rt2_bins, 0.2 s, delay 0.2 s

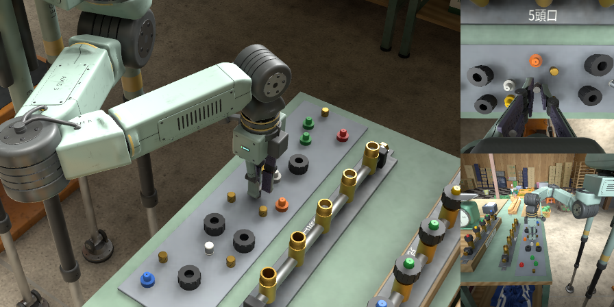R 534 -6 36, 0 0 -100, 0 -100 0, 13. Camera 985 -719 916, -42 59 -69, 82 58 0

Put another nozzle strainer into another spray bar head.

0 139 121 143 128 128 128 237
